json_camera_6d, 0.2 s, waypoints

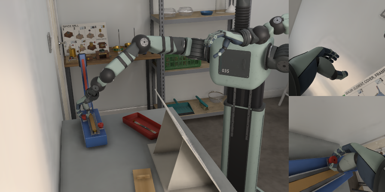R -292 96 1594, 3 92 38, -84 -18 50, 22, tips 12 21 105, 21 55 106, 5 55 105, -8 35 47. L 246 -171 1212, -71 71 3, 63 62 47, 49, tips 12 -8 104, 17 -70 105, 4 -70 105, -11 -71 102. Base. Camera 755, -4 -93 -37
{"right": {"position": [-0.292, 0.096, 1.594], "rotation": [-0.534, 0.337, -0.776, -0.845, -0.178, 0.504], "gripper": 0.022, "thumb": [0.012, 0.021, 0.105], "index": [0.021, 0.055, 0.106], "middle": [0.005, 0.055, 0.105], "ring": [-0.008, 0.035, 0.047]}, "left": {"position": [0.246, -0.171, 1.212], "rotation": [-0.313, -0.348, 0.884, 0.633, 0.617, 0.467], "gripper": 0.049, "thumb": [0.012, -0.008, 0.104], "index": [0.017, -0.070, 0.105], "middle": [0.004, -0.070, 0.105], "ring": [-0.011, -0.071, 0.102]}, "base": [0.000, 0.000, 0.000]}

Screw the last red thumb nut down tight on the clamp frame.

{"right": {"position": [-0.292, 0.096, 1.595], "rotation": [-0.354, 0.366, -0.861, -0.935, -0.102, 0.341], "gripper": 0.022, "thumb": [0.012, 0.022, 0.105], "index": [0.021, 0.057, 0.106], "middle": [0.005, 0.056, 0.105], "ring": [-0.008, 0.036, 0.047]}, "left": {"position": [0.246, -0.171, 1.212], "rotation": [-0.313, -0.346, 0.884, 0.633, 0.618, 0.466], "gripper": 0.049, "thumb": [0.013, -0.008, 0.104], "index": [0.017, -0.070, 0.105], "middle": [0.004, -0.070, 0.105], "ring": [-0.011, -0.071, 0.102]}, "base": [0.000, 0.000, 0.000]}
